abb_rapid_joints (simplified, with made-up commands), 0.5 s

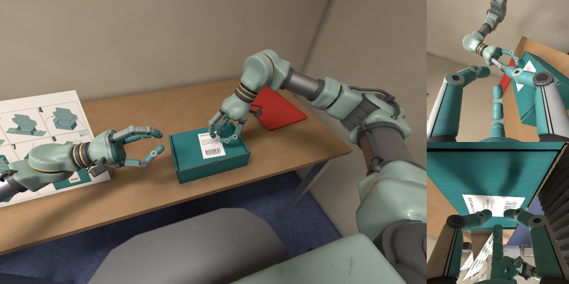R joints 76 49 -68 105 -109 96 54, 485 -165 925, 0 47 -88, -87 43 23, 23, tips 0 -20 147, 17 10 147, -16 9 146. L joints 66 51 -80 112 -20 36 124, 439 23 1010, -1 -100 2, -78 -1 -63, 32, tips 0 24 147, 20 -12 146, -21 -12 147. Torso joints 304. Base. Head -17 47. Camera 102 -24 1338, 64 -20 -74, -30 -95 0
T_ROB_R: MoveAbsJ [75.7,49.3,-67.8,105.0,-108.8,96.5,53.6], v10, fine, tool0;
T_ROB_R: g_MoveTo 22.6;
T_ROB_R: Set_thumb [0.0,-19.5,146.8];
T_ROB_R: Set_index [17.2,10.0,146.6];
T_ROB_R: Set_middle [-16.0,9.2,146.3];
T_ROB_L: MoveAbsJ [65.6,51.4,-79.7,112.0,-19.9,36.0,124.5], v10, fine, tool0;
T_ROB_L: g_MoveTo 31.6;
T_ROB_L: Set_thumb [0.0,23.6,146.5];
T_ROB_L: Set_index [20.3,-11.7,146.1];
T_ROB_L: Set_middle [-21.3,-12.1,146.8];
Set_torso [303.9];
Set_base [0.0,0.0,0.0];
Set_head [-17.5,47.4];

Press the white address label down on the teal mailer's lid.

T_ROB_R: MoveAbsJ [75.4,47.8,-67.7,105.2,-110.0,95.7,56.8], v20, fine, tool0;
T_ROB_R: g_MoveTo 33.9;
T_ROB_R: Set_thumb [0.0,-25.8,146.9];
T_ROB_R: Set_index [22.4,13.0,146.5];
T_ROB_R: Set_middle [-22.2,13.3,146.2];
T_ROB_L: MoveAbsJ [65.6,51.5,-79.7,112.1,-19.9,35.9,124.5], v10, fine, tool0;
T_ROB_L: g_MoveTo 31.5;
T_ROB_L: Set_thumb [0.0,23.7,146.5];
T_ROB_L: Set_index [20.9,-11.7,146.1];
T_ROB_L: Set_middle [-21.0,-11.5,146.1];
Set_base [0.0,-0.1,0.0];
